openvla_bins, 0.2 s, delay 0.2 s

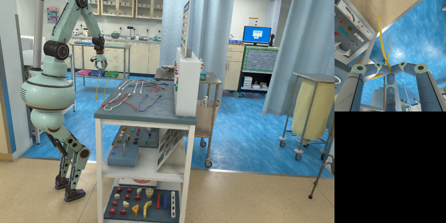R -545 -346 2124, -1 85 53, -39 -49 78, 2, tips 0 -9 132, 9 4 132, -7 6 133. Base. Camera 1336, 7 -94 -33

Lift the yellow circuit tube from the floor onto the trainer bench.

139 90 115 140 127 117 0 128 128 128 128 128 128 128 128 128 128 128 128
